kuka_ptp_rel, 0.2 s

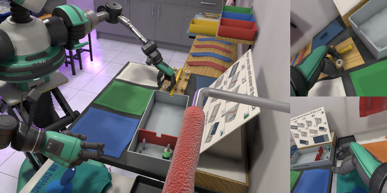R joints 138 46 -147 102 -164 -16 -27, 567 -97 181, -11 78 -62, 99 14 0, 50, tips 15 14 125, 24 79 126, 6 79 125, -10 40 66, -21 39 60. L joints 90 108 -100 121 53 -52 60, 393 498 31, -3 -3 -100, -85 -52 4, 31, tips 15 -24 125, 24 -70 126, 6 -70 126, -10 -40 66, -22 -39 59. Torso joints 225. Base. Camera 969 -353 664, -53 63 -57, 75 66 4

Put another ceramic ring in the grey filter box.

R: PTP_REL {A1 0.05, A2 0.04, A3 -0.02, A4 0.06, A5 -0.01, A6 0.02, A7 -0.01}
L: PTP_REL {A1 0.01, A2 0.05, A3 0.01, A4 0.05, A5 -0.01, A6 0.00, A7 0.00}
L: GRIP(24.9)
L: SET_thumb({thumb_x 0.1, thumb_y -2.8, thumb_z 0.2})
L: SET_index({index_x -0.2, index_y 4.5, index_z 0.9})
L: SET_middle({middle_x 0.0, middle_y 4.2, middle_z -0.4})
